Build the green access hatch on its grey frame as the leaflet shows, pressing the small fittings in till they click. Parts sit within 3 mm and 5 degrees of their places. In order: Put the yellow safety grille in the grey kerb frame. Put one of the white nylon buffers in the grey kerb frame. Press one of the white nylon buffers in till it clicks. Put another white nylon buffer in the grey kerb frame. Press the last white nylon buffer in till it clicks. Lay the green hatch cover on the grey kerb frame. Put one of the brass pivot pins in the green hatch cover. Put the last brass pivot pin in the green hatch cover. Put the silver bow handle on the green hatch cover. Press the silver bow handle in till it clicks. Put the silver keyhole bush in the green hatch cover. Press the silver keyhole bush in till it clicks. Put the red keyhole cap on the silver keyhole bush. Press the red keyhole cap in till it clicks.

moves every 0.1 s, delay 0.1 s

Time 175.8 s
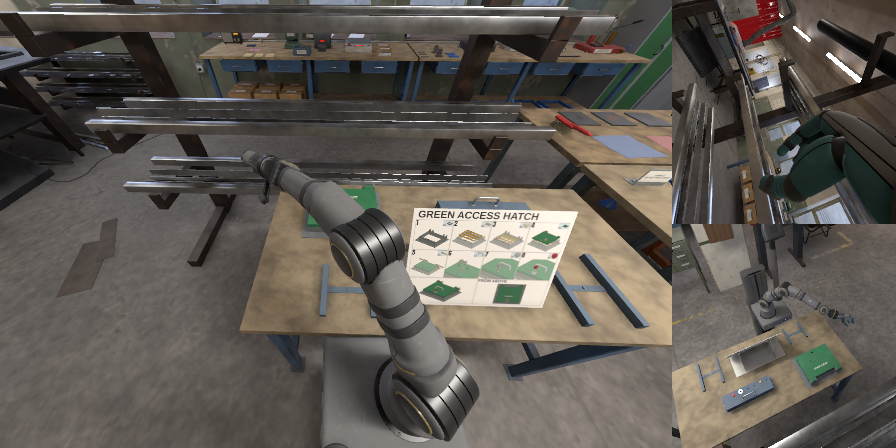C548 R438601401477570567425443534017t513519604i513560606m506536562e512565298 E500549

B507480500
hold
hold
R499500500 B499505500
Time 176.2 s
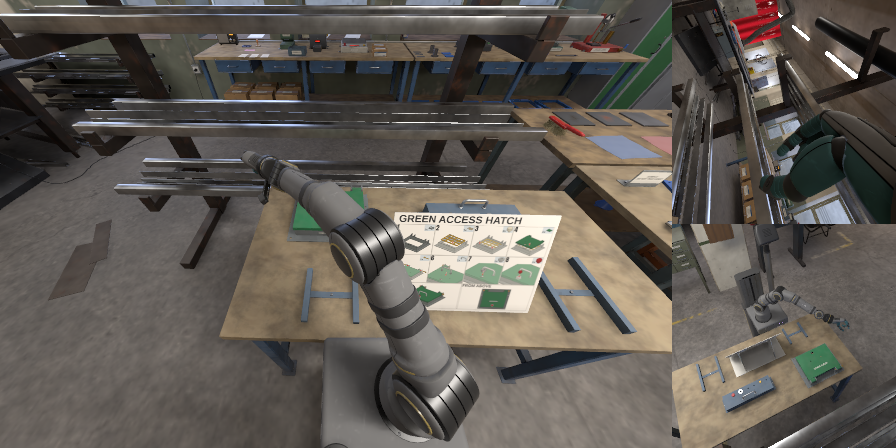C548 R438601401477570567425443534017t513519604i513560606m506536562e511565298 E500549

B497510500
hold
hold
hold
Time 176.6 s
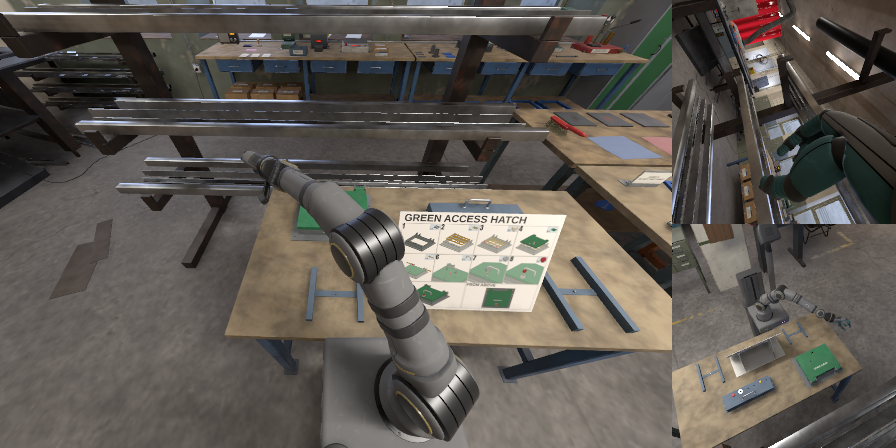C548 R438601401477570568425443534017t513519604i513560606m506536562e513565299 E500549

hold
hold
hold
hold
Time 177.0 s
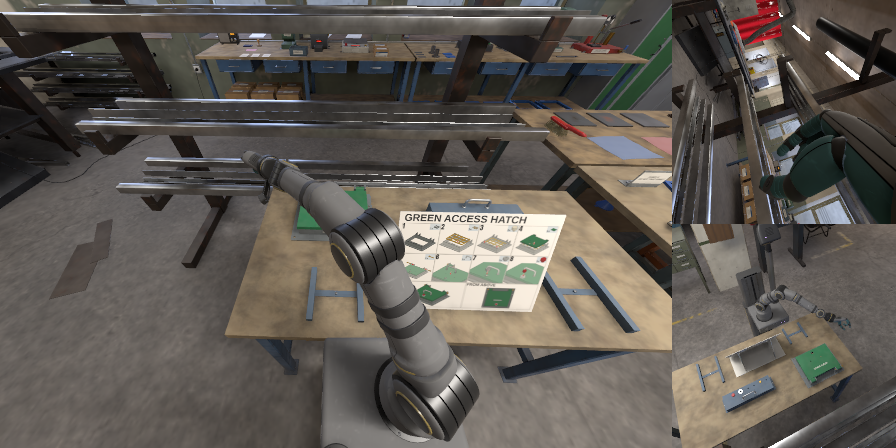C548 R438601401477570568425443534017t513519604i513560606m506536562e512565299 E500549

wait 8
R504489493
R507478486500499500500
R513464475501498499500
R520458469502496497500
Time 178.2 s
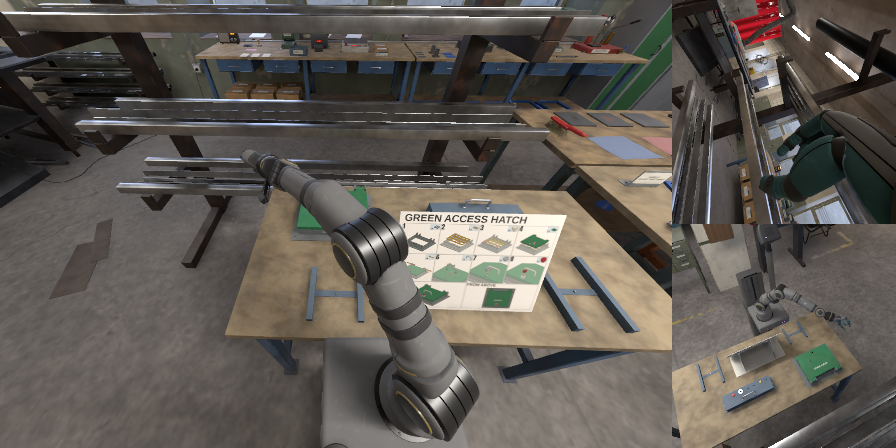C548 R439599399477570568425443534017t513519604i513560606m506536562e514563297 E500549

R526458466504492494500
R530464467507489491500
R532476473509486489500
R532492479509484487500
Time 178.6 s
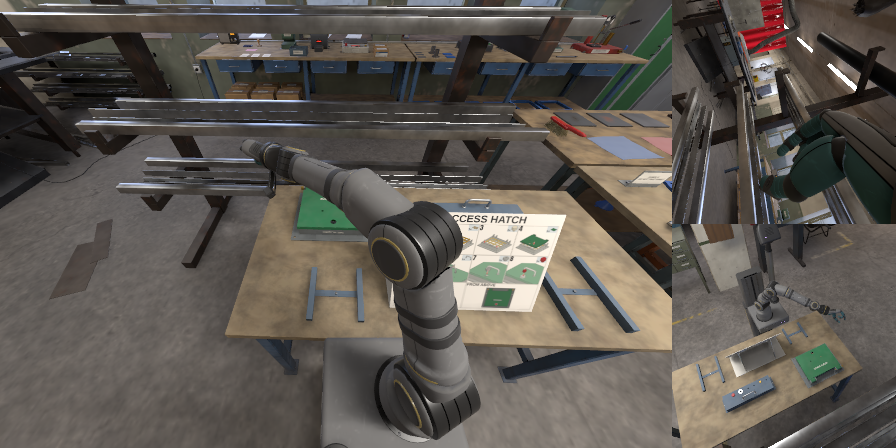C548 R446585390476568569420446526017t513519604i513560606m506536562e527554291 E500549

R532507487508483487500
R533516494508483486500
R532522500509482486500
R530526503509482486500
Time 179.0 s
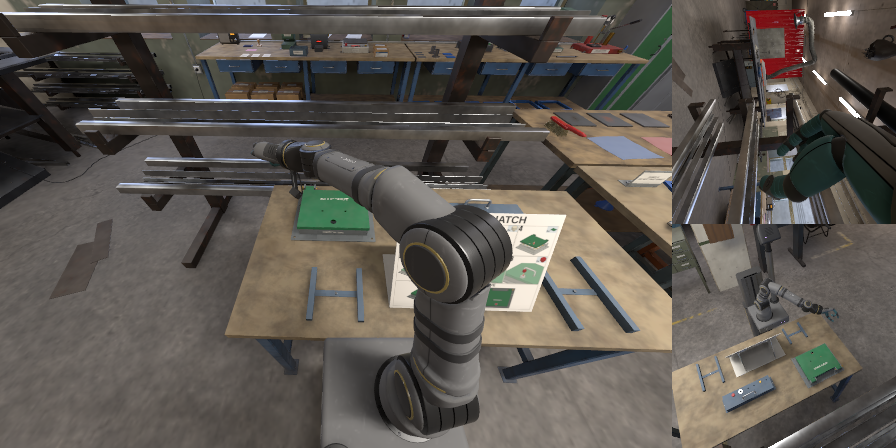C548 R456585384473564571410456505017t513519604i513560606m506536562e533550286 E500549

R529530506509482487500
R528533509509483487500
R527536510509483487500
R526538512509483487500
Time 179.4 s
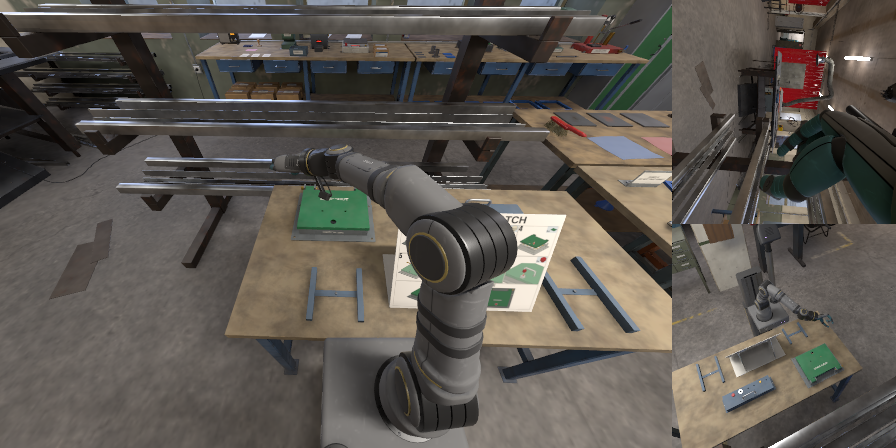C548 R465594385468561572406472482017t513519604i513560606m506536562e536551289 E500549

R526540513509483487500
R525542514509483487500
R522538514508485488500
R518533512507487490500
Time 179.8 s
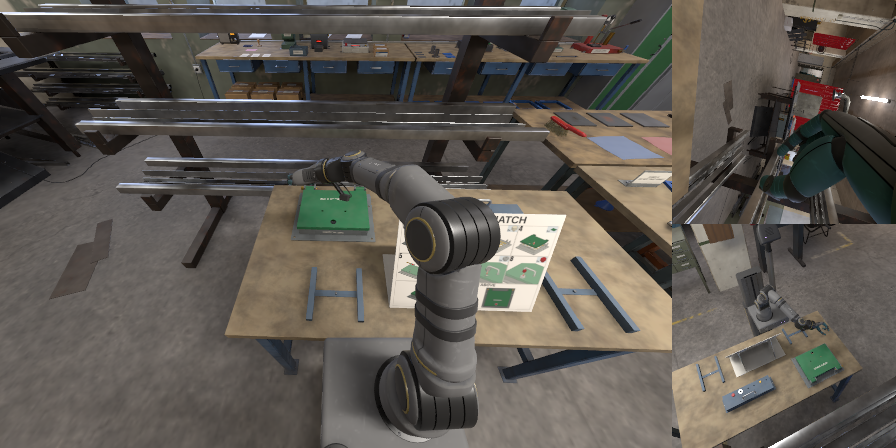C548 R473607389463559572408489462017t513519604i513560606m506536562e537556297 E500549

R512522508505491494500
R507512504
hold
hold
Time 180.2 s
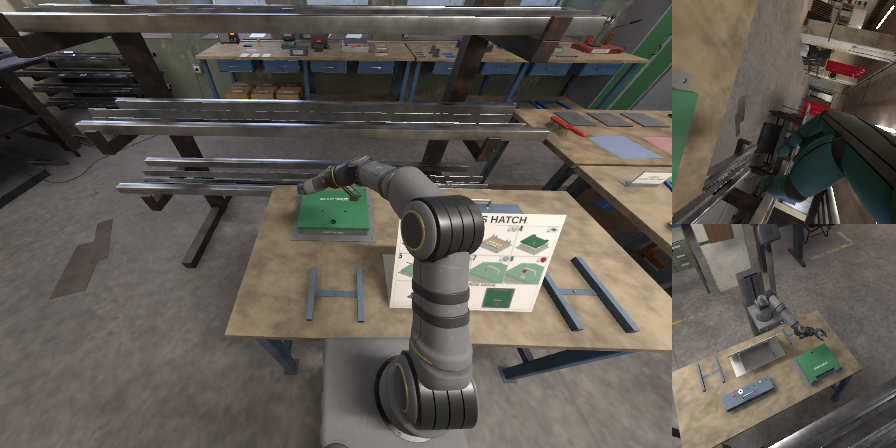C548 R478615393459557571413500451017t513519604i513560606m506536562e538560303 E500549

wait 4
R500499500
hold
hold
R500499500
hold
hold
B500499500
B500494500
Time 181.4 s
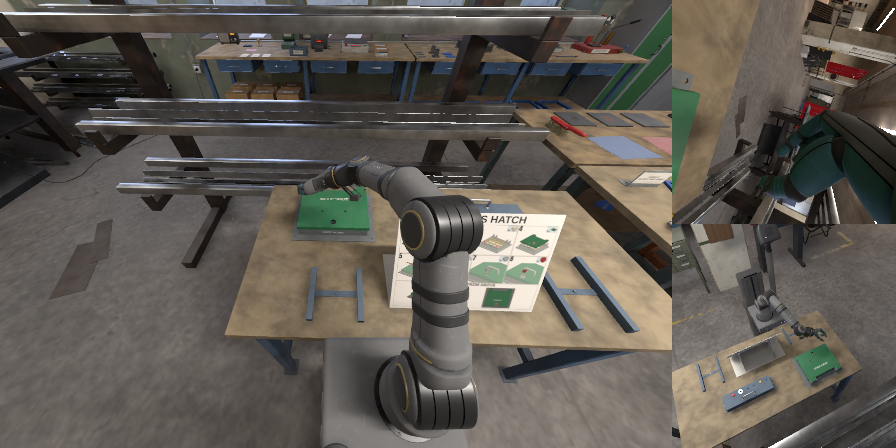C548 R478616393459557571413500450017t513519604i513560606m506536562e538560303 E500549

B500487499
R503499500500500500500 B499478499
B499470499
B498463499
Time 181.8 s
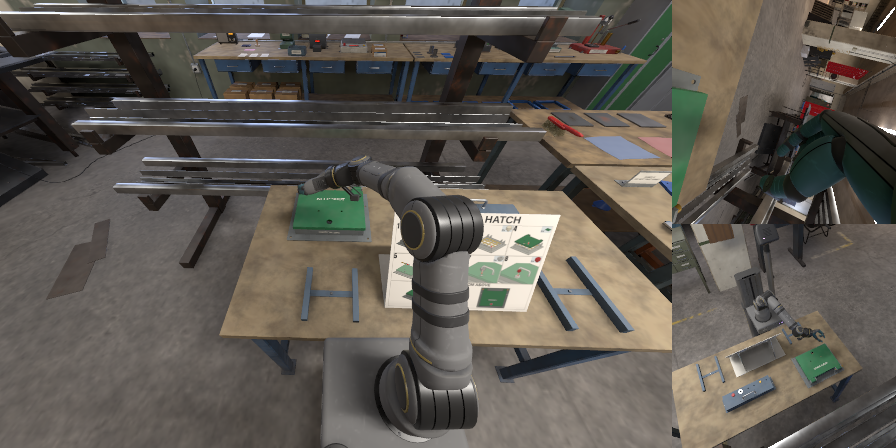C548 R478616393459557571413500450017t513519604i513560606m506536562e539560303 E500549

B498457498
B498451498
B498445498
B498439498
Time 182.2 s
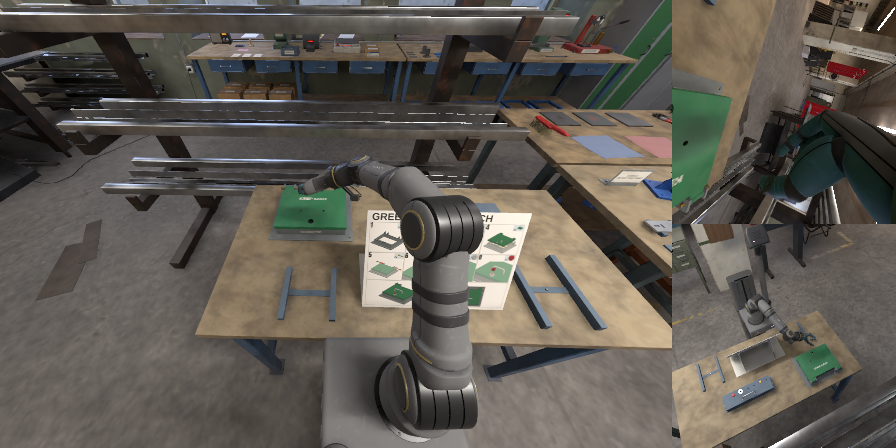C548 R478616393459557571413500450017t513519604i513560606m506536562e538560303 E500549

B498435497
B497433497
B497431497
B497429497
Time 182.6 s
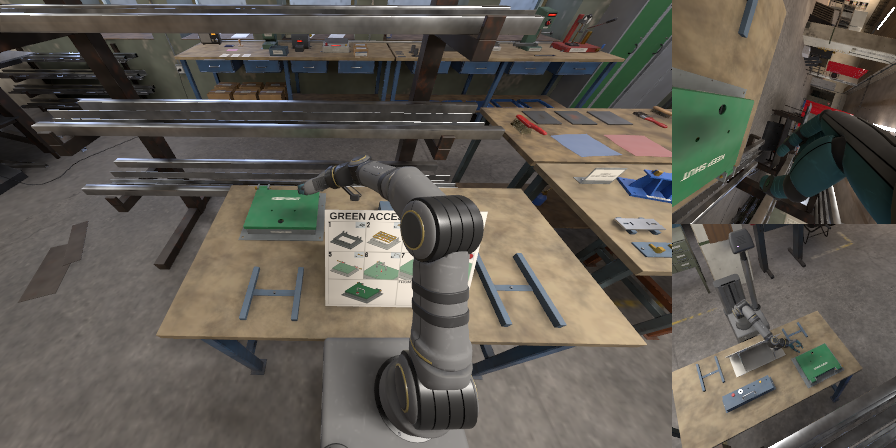C548 R478616393459557571413500450017t513519604i513560606m506536562e538560303 E500549

B498428498
B498429498
B497430497
B497433497
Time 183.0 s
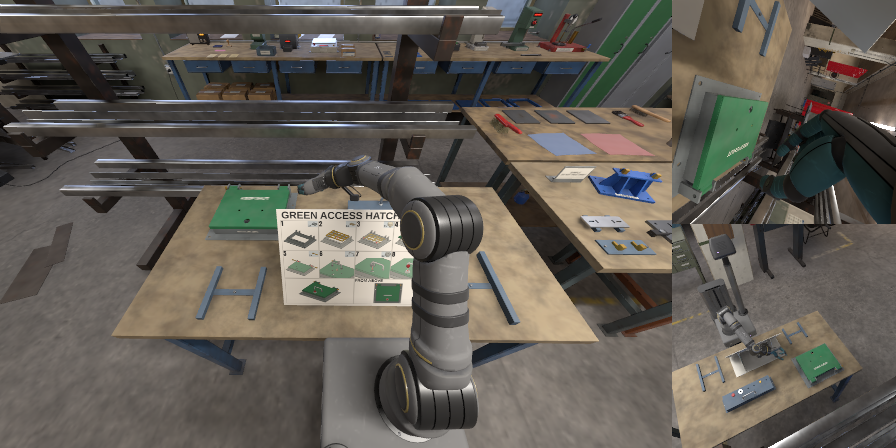C548 R477616393459557571413500450017t513519604i513560606m506536562e538560303 E500549

B498436497
B498440498
B498445498
B498451498
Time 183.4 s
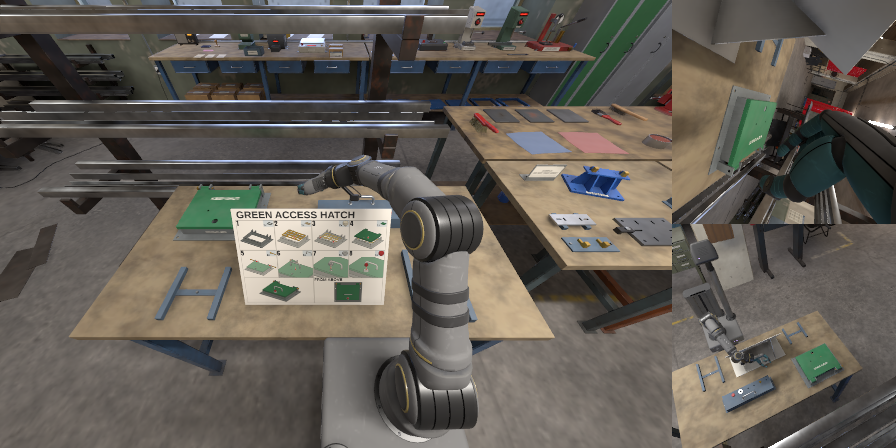C548 R477616393459557571413500450017t513519604i513560606m506536562e538560303 E500549

B498457498
B498464499
B499471499
B500479499
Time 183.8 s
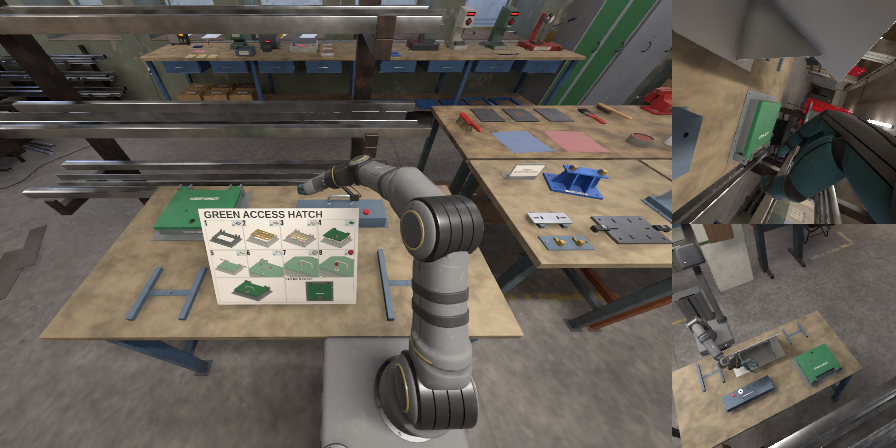C548 R477616393459557571413500450017t513519604i513560606m506536562e537560303 E500549

B500487499
hold
hold
hold
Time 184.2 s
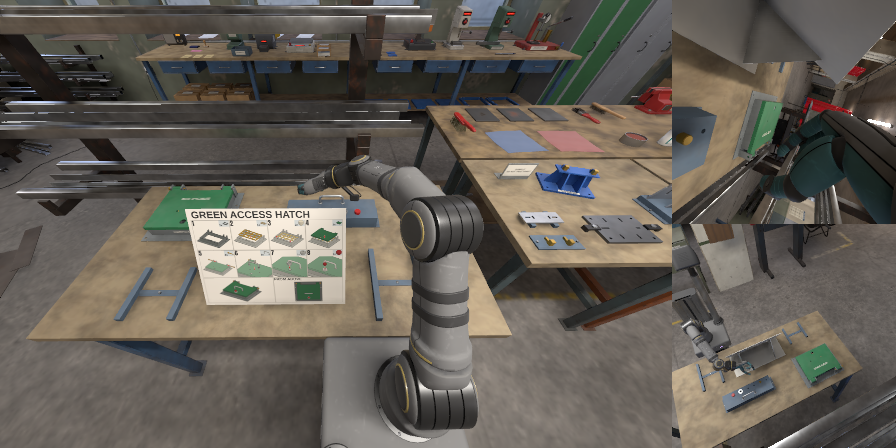C548 R477616393459557571413500450017t513519604i513560606m506536562e537560303 E500549

hold
hold
hold
hold
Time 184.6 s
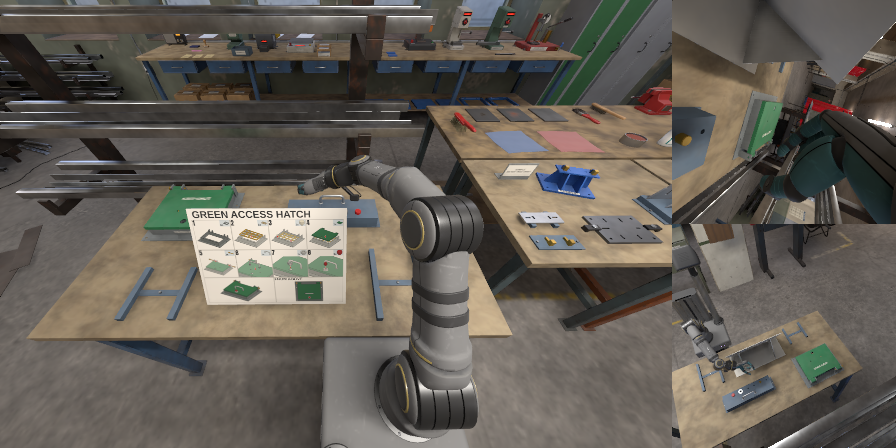C548 R478616393459557571413500450017t513519604i513560606m506536562e538560303 E500549

R501509500
R500520500
R500534500
R499543500
R499549500
